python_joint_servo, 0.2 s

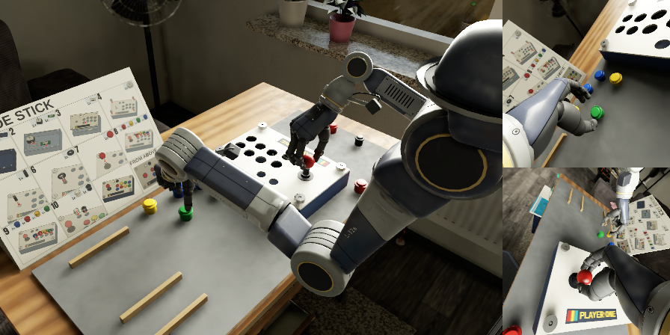R joints 16 18 -31 97 39 -90 -48, 402 -48 111, 0 0 -100, 32 95 0, 26, tips 14 26 124, 23 66 125, 6 68 125, -10 40 62, -21 39 55. L joints 9 26 2 76 22 -74 -40, 544 215 76, 1 0 -100, -88 47 -1, 45, tips 15 -17 124, 24 -77 125, 7 -77 125, -10 -40 66, -22 -39 59. Torso joints 684. Base. Camera -35 630 715, 53 -58 -62, -73 -68 2
right.servo_j([0.286, 0.310, -0.537, 1.697, 0.685, -1.571, -0.837])
right.gripper.move(0.026)
right.move_thumb(0.014, 0.026, 0.124)
right.move_index(0.023, 0.066, 0.125)
right.move_middle(0.006, 0.068, 0.125)
right.move_ring(-0.010, 0.040, 0.062)
right.move_little(-0.021, 0.039, 0.055)
left.servo_j([0.152, 0.450, 0.040, 1.334, 0.387, -1.293, -0.695])
left.gripper.move(0.045)
left.move_thumb(0.015, -0.017, 0.124)
left.move_index(0.024, -0.077, 0.125)
left.move_middle(0.007, -0.077, 0.125)
left.move_ring(-0.010, -0.040, 0.066)
left.move_little(-0.022, -0.039, 0.059)
torso.move(0.684)
base.move(0.000, 0.000, 0.000)

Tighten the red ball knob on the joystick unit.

right.servo_j([0.234, 0.166, -0.551, 1.856, 0.340, -1.419, -0.373])
right.gripper.move(0.010)
right.move_thumb(0.018, 0.050, 0.116)
right.move_index(0.022, 0.054, 0.122)
right.move_middle(0.006, 0.055, 0.121)
right.move_ring(-0.010, 0.040, 0.059)
right.move_little(-0.021, 0.039, 0.054)
left.servo_j([0.152, 0.451, 0.040, 1.330, 0.386, -1.291, -0.696])
left.move_little(-0.021, -0.039, 0.059)
